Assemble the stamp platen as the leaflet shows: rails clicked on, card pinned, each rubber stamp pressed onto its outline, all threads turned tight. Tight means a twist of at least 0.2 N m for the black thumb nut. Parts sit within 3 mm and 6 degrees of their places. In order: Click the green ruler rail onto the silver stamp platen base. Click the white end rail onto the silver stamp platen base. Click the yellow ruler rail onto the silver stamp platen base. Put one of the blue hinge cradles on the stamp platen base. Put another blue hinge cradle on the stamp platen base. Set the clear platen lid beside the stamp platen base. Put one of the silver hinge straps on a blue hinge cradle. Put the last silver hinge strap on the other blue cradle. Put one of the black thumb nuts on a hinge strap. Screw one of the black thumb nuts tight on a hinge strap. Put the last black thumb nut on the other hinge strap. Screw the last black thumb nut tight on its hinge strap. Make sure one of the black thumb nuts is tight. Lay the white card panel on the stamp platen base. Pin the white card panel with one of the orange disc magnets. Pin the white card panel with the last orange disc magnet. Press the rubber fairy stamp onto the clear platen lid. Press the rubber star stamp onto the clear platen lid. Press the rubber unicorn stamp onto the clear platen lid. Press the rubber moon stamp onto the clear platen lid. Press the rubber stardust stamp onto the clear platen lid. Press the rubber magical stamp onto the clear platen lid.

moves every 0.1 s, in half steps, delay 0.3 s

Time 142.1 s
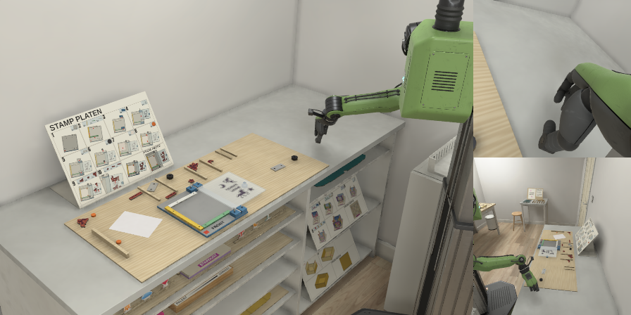C530 R587755735489599503497496600019t517523607i517571608m506544574r490540566e661684692

R533508499502476491500
R516504498501486496500
R506502498
hold
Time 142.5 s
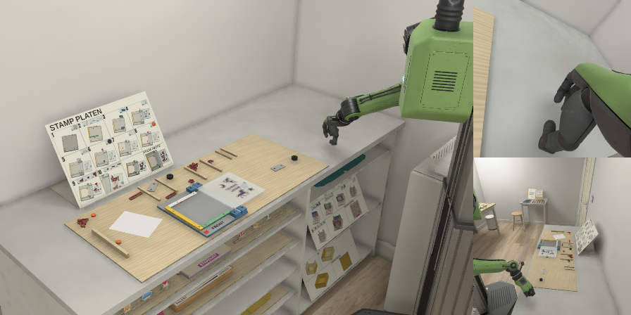C530 R597757735497600505471494596019t517523607i517571608m506544574r490540566e670676695

hold
B500500501
B500500509
B500500523
R498500499 B500500540
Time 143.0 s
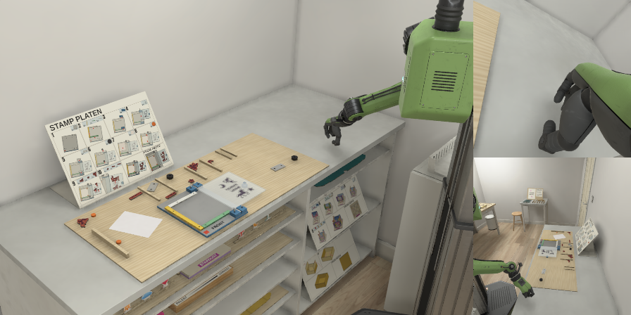C530 R598757735498600505469494595019t517523607i517571608m506544574r490540566e671675696

R495500497 B500500554
B500500563
R498500499 B500500567
B500500568
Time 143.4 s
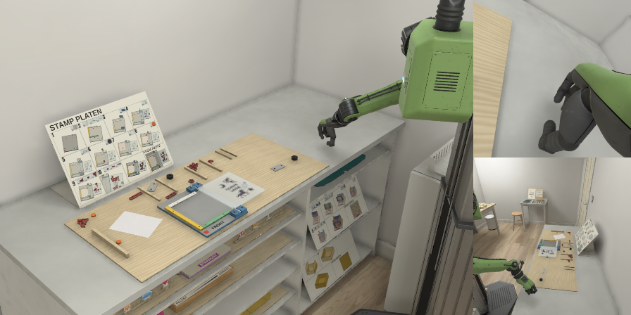C530 R586758731497600505461494592019t517523607i517571608m506544574r490540566e660675698

B499500564
B499500555
B499500543
B500500528
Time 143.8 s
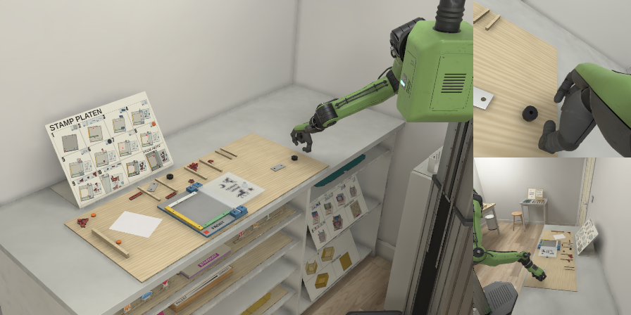C530 R559758715496600504444494582019t517523607i517571608m506544574r490540566e638676698

B500500512
R502500501
hold
R502498501
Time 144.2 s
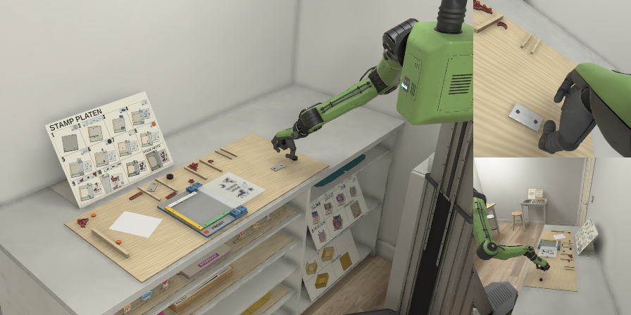C530 R546758704496600504434494575019t517523607i517571608m506544574r490540566e629676697

hold
hold
hold
R495516495499500498500
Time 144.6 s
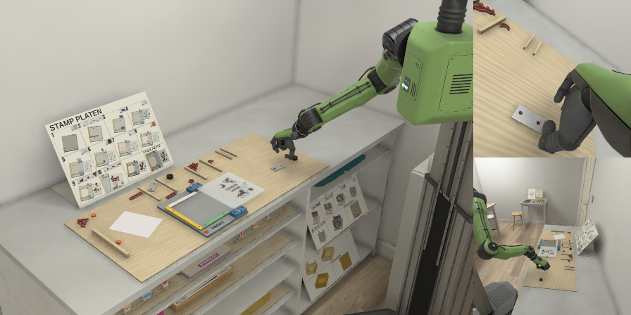C530 R546757705496600504435494575019t517523607i517571608m506544574r490540566e629675697

R489534489497500497500
R486540485496500495500
R486536487498500494500
R492528492
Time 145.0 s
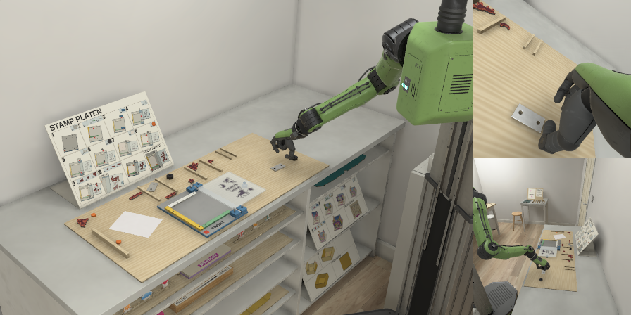C530 R546760704497600503435496575020t517523607i517571608m506544574r490540566e628679694

R497518497498500499500
R500512500
R500512500498500501500
R500512500
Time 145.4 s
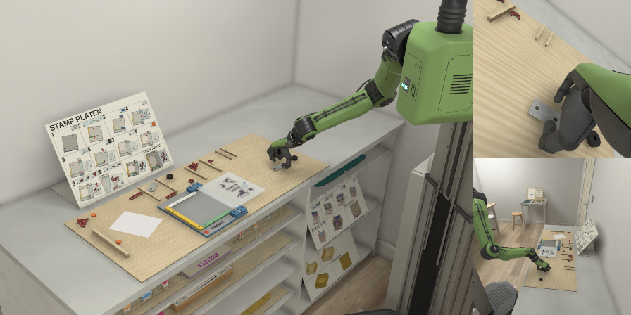C530 R544767702500600501434499575020t517523607i517571608m506544574r490540566e626685688

R500510500
hold
hold
Rt501504500i501496500
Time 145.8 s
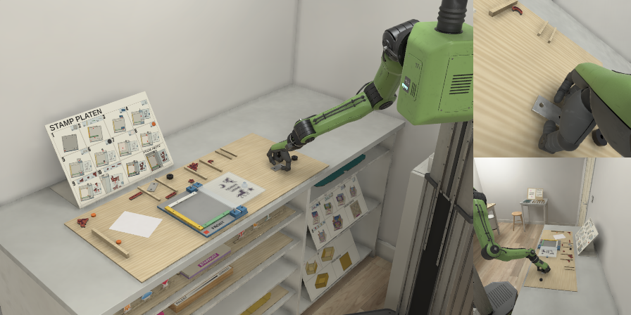C530 R544770702500600500434500575019t517523607i517571608m506544574r490540566e625686687

R500500500500500500500t501505500i501495500
hold
R502500499i500495500
Rt500497500i500499500
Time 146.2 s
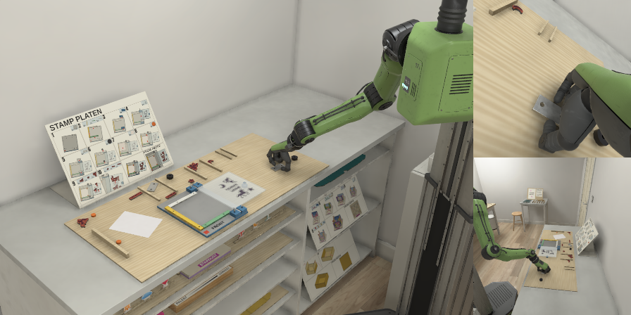C530 R544770702500600500434500575015t517525607i517568608m506544574r490540566e625686687

Rt500501498i501496498m500500499r500500499
Rm500500497r500500498
Rt500504499i500496499r500500497
Ri500496499m500500497
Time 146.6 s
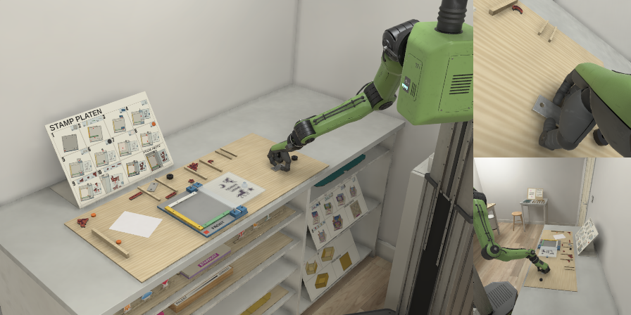C530 R544770702500600500434500575014t517525606i518565607m506544574r490540566e625686687

Rt500504499i500495499m500500498r500501498
Rt500505499i501494498m500500497r500501498
Rt500505498i501493497r500501498
hold
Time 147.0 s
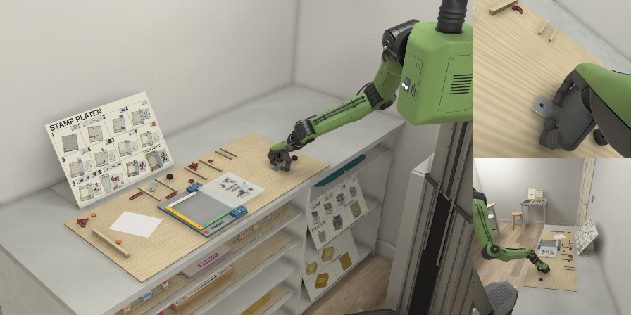C530 R544770702500600500434500575013t517527606i517566608m506544570r490541563e625686687

Rt501506497i502492496m500500498r500500498
hold
Rt501508497i502490496m500501498r500501498
hold
R498502501
R498498501t500510496i501489495m500500498r500500499
R501480502502500501500
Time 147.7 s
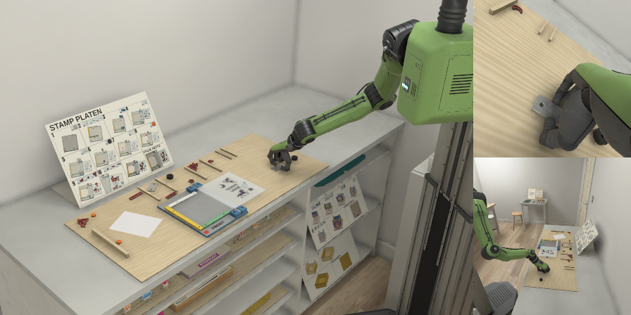C530 R544770702500600500434500575013t518527606i518566608m506544566r490542559e625686687

R501458502504502501500t501511495i502488494m500500498r500501498
R500438500507502502500
R492428502508502506500
R462438513508506506500
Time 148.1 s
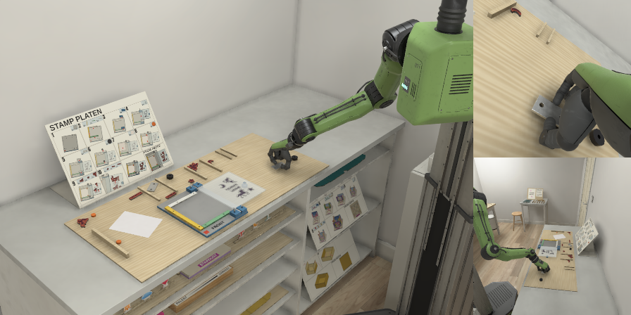C530 R544766702500600502435498576013t518527607i517565608m506545564r490543557e626684690

R432456523509510504500
R412470528509512502500
R408474528504512501500
R409472523502512501500
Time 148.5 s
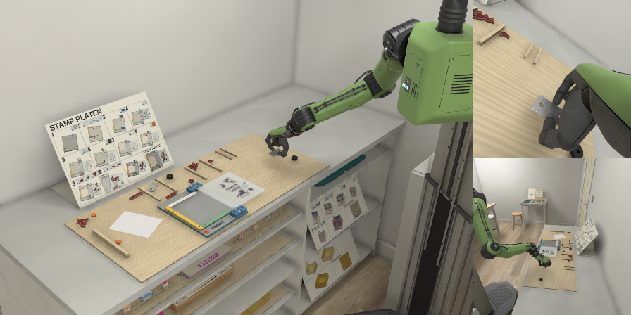C530 R534752706496599509439490579013t518527607i518565608m506545563r490543556e622680694

R410466521502512499500
R410462513499512498500
R410458504495510497500
R418456496493508496500
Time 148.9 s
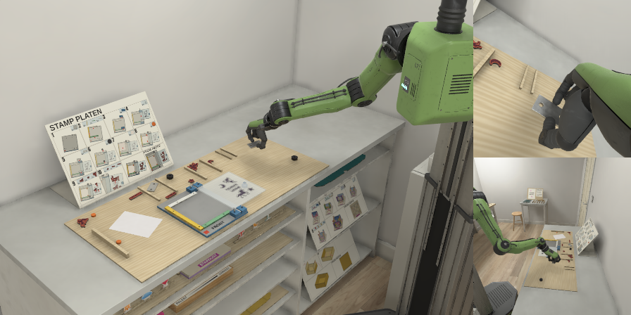C530 R516747711497599511446489583013t518527607i518565608m506545563r490543556e604685686

R426454489493506496500
R442460487493502498500
R460470490496502499500
R479484493498500499500
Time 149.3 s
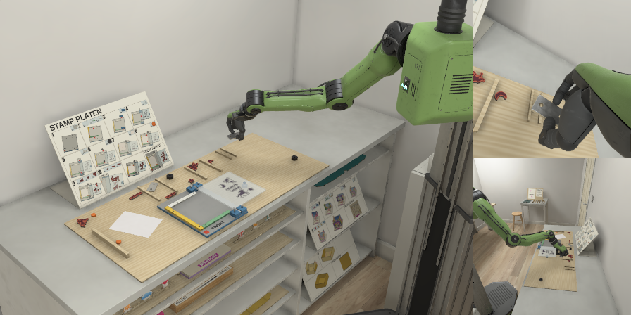C530 R498738710501600506451495587013t518527607i518565608m506545563r490543556e584682678

R493494498
hold
Rt499511495m500501499
B500500501
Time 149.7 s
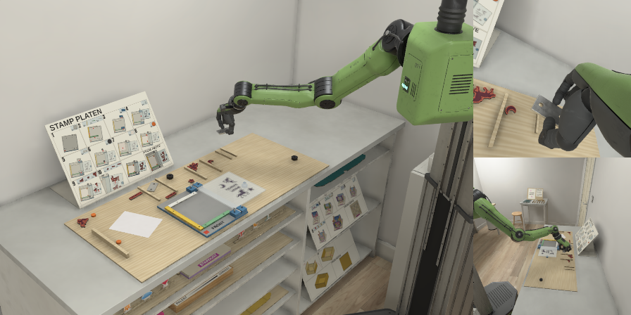C530 R492734708502600503451498587013t518527607i518565608m506545563r490543556e578680675

B500500510
B500500527
R499500496 B500500544
R496498495500500500500 B500500556
R496498495 B500500562
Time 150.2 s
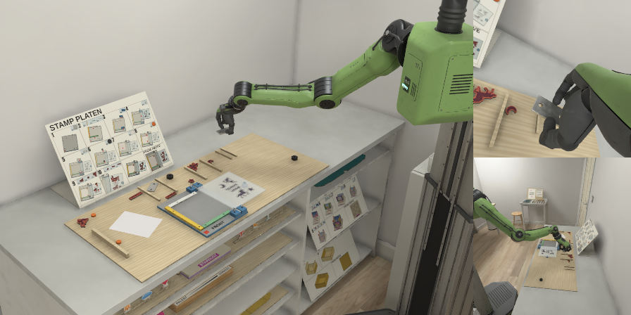C530 R490734705502600503450498586013t518527607i518565608m506546563r490543556e575680673

B500500562
B500500555
R502498501 B500500541
B500500524
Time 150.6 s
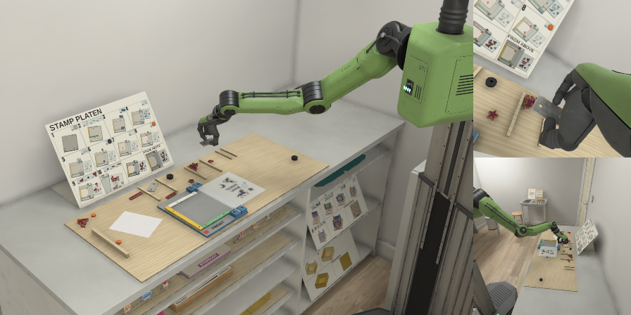C530 R473734676501600503436498576013t518527607i518565608m506546563r490543556e562680658

R501500504
hold
R501502502
hold
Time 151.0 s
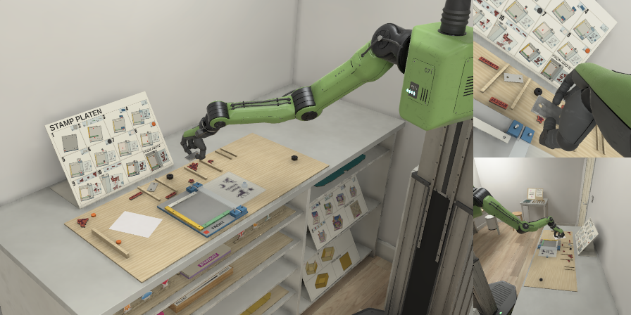C530 R465734657501600504428498569013t518527607i518565608m506546563r490543556e557680651

hold
hold
R500502500
R500514500e500514500
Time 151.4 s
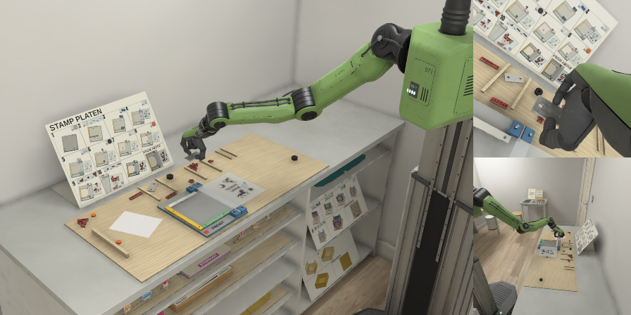C530 R466734658501600504428498569013t518527607i518565608m506546563r490543556e557680651

R500530500e500532500
R500544500e500542500
R500552500e499544498
R499552498e499544498
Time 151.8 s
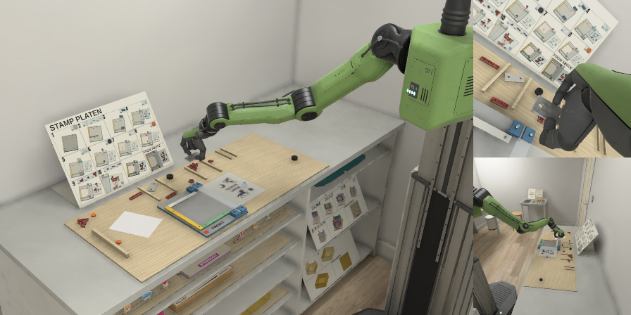C530 R466737658501600503428498569013t518527607i518565608m506546563r490543556e557683651

R499546498e499544498
R500544500e500544500
R500544500e500544500
R500538500e501544502
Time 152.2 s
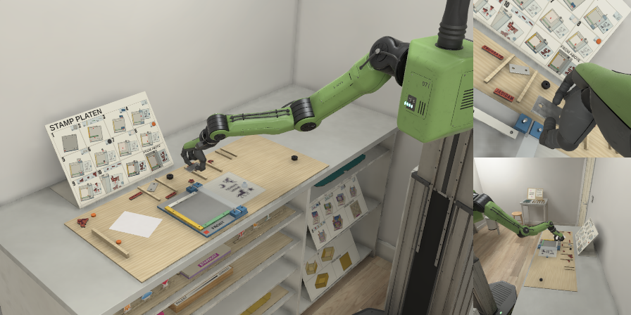C530 R466748658501600503428498569013t518527607i518565608m506546563r490543556e557693651

R500522500e501534504
hold
hold
R502500499
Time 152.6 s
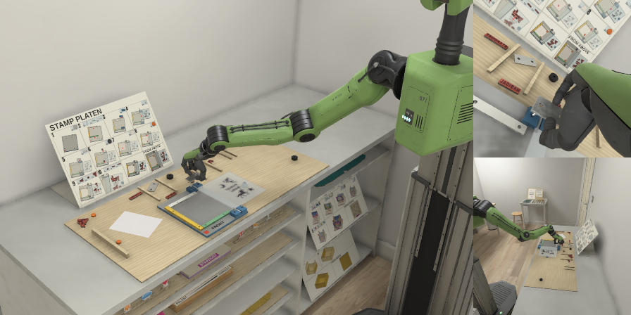C530 R466756658501600503428498569013t518527607i518565608m506546563r490543556e557702651

hold
hold
R503508503501500498500
R504514507501500496500
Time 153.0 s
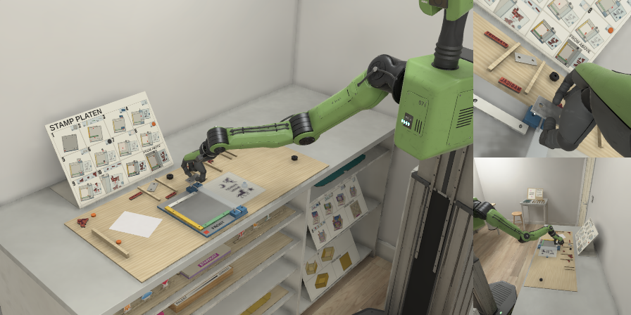C530 R466757658501600504428498569013t518527607i518565608m506546563r490543556e557702651

R503514503
R502512499
R500508500
hold
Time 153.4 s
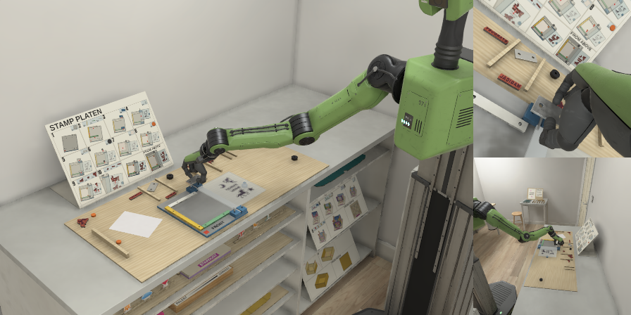C530 R466759659503600504428499569013t518527607i518565608m506546563r490543556e557702651

hold
hold
R500500500501498502500
R499502502
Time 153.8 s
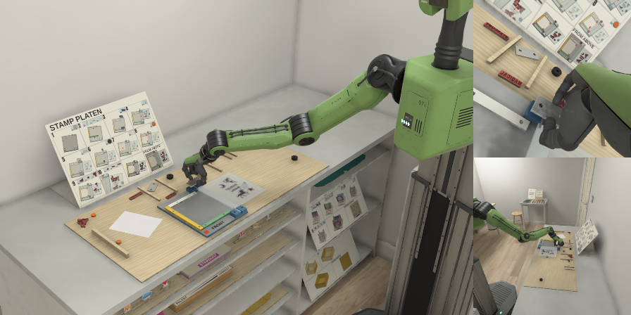C530 R466760659503600503428499569013t518527607i518565608m506546563r490543556e557703651

R499502502500498500500
R498502501
R500504500
R500506500
hold
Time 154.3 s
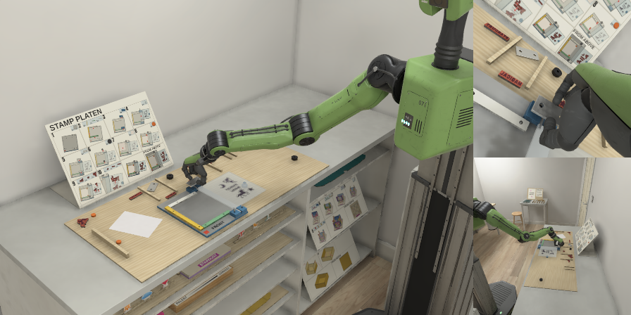C530 R466760660502600504427499568013t517527607i518565608m506546563r490543556e557703651

R500504500
hold
hold
hold
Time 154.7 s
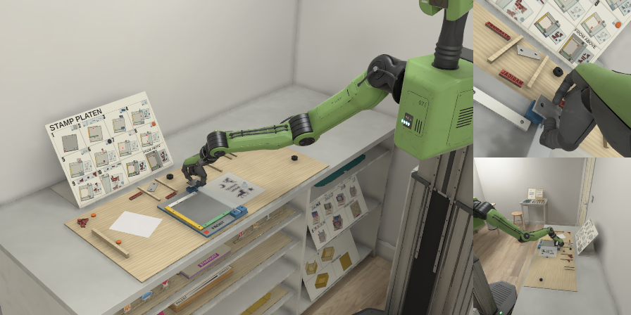C530 R466761659502600504427499568013t517527607i518565608m506546563r490543556e557703650

R502500499
R503498497500502500500
hold
hold
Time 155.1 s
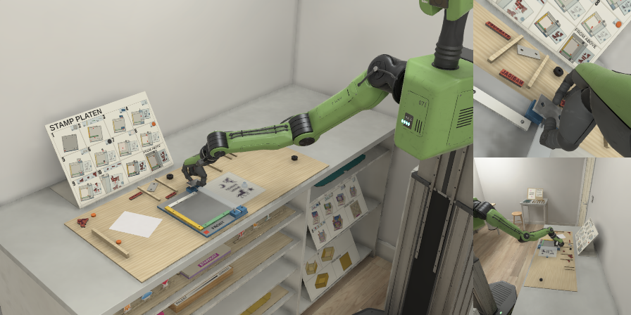C530 R466761659502600503427499568013t517527607i518565608m506546563r490543556e557703650

hold
R502500499
hold
R501500502
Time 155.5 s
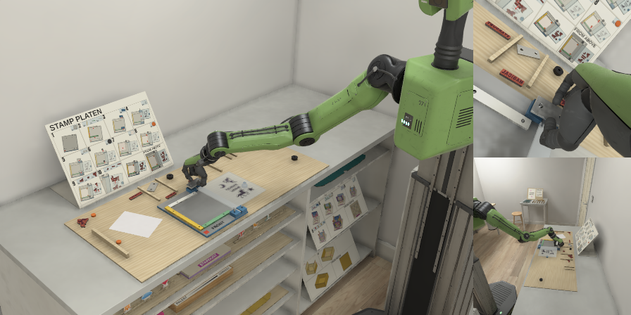C530 R466761659502600503427499569013t517527607i518565608m506546563r490543556e557703651

hold
R498500501
R498500499
R499500496
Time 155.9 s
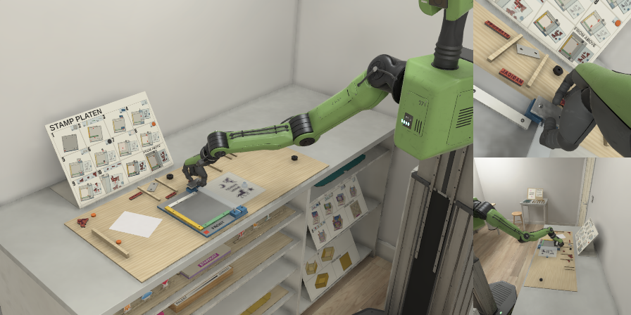C530 R466761659502600503427499569013t517527607i518565608m506546563r490543556e557703651

R501500498
hold
R500502500
R500504500501500502500
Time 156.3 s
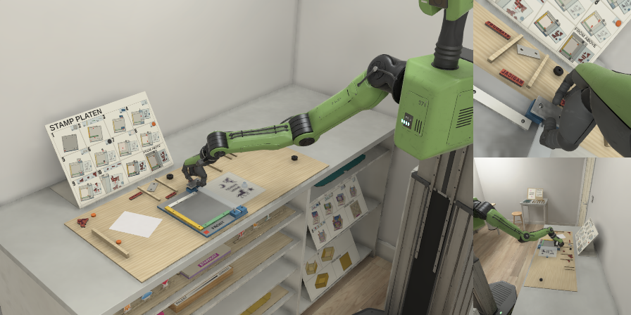C530 R466761659502600503427499569013t517527607i518565608m506546563r490543556e557703650

R500504500
R500502500500500500500
hold
hold
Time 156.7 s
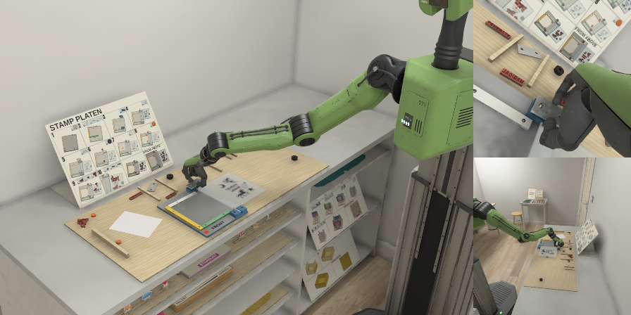C530 R466762659501600503427499569013t517527607i518565608m506546563r490543556e557703651

hold
R500502500
R500506500499502502500
R500510500
R500510500498502501500
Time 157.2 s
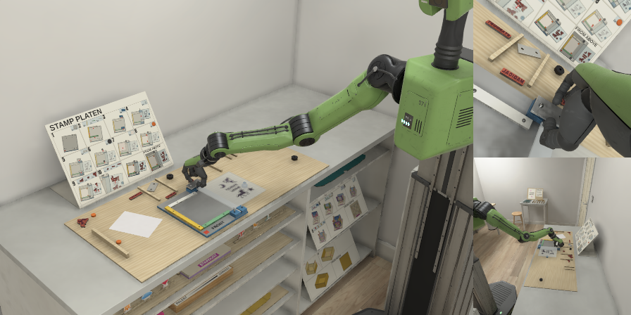C530 R466762659502600503427499569013t517527607i518565608m506546563r490543556e557703650

hold
hold
R500500500t501509496i501491496
Rt500503499i500497499
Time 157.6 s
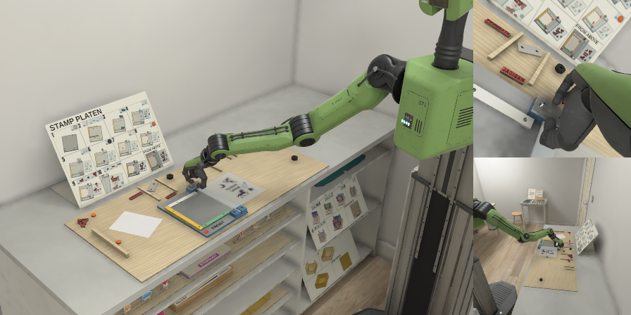C530 R466764659501600501428500570013t517527607i518565608m506546563r490543556e557703650

R501498502t500499500i500501500
Rt500497500i500502500
R500494500t500496500i500504500
R500488500502500499500i500504500m500499503r500499502
R500480500m500498507r500498506
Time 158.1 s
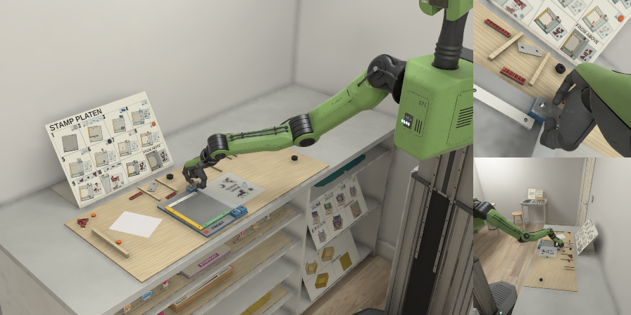C530 R466764659501600502428500570014t517527607i518566608m506546563r490543556e557703650

R500474500503500497500i499501500m500498507r500497507
R500472500503500497500m500499507r500498506
R499472498503500497500m500500505r500499504
R500482500
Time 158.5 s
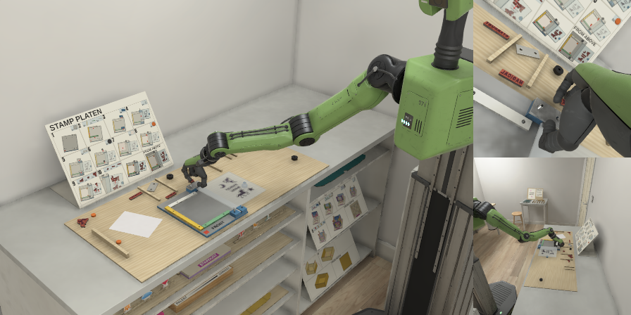C530 R466761659501600503428499570019t517523607i518570608m506544567r490542560e557703651

hold
Rm500500501
hold
R501500502501500502500t500499500i500501500
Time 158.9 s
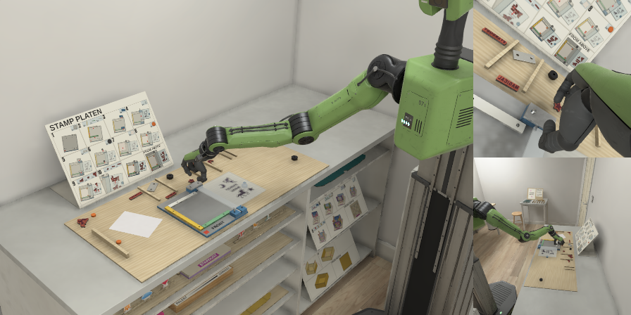C530 R466756659503600505428499570018t517523607i517570608m506543573r490540565e556702651

R508500523503502503500
R516500550508506506500
R525498574511508509500
R531496591514508513500
R537488602517506516500
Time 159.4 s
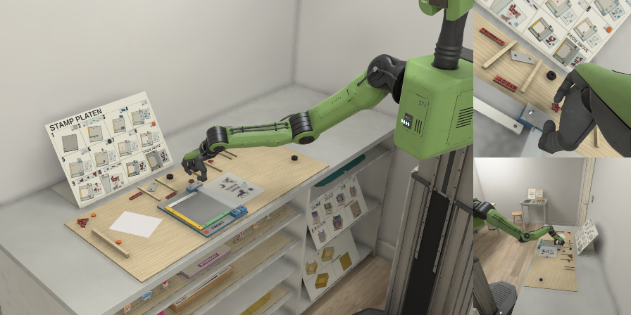C530 R467756663501600507429496570020t517522607i517571608m506543574r490540566e558702655

R540480607519504517500
R543474609519498522500
R543476610517490522500
R542488613513482517500
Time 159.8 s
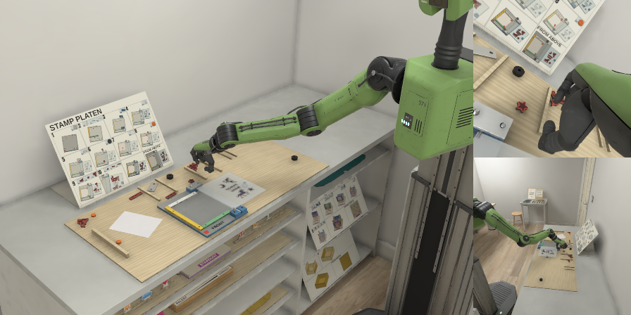C530 R474754684492598518434481573020t517522607i517571608m506543574r490540566e569699672

R540498615506474513500
R541504617495470505500
R544504614487470497500
R551496610480472489500
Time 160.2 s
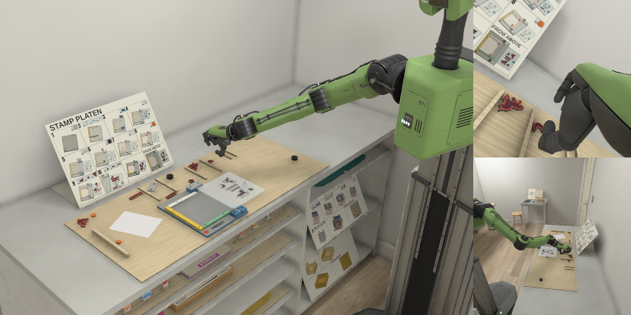C530 R482750708476593527431464563020t517522607i517571608m506543574r490540566e580682692

R558484604476474482500
R567472591474476474500
R578468572473478470500
R592494547478482473500
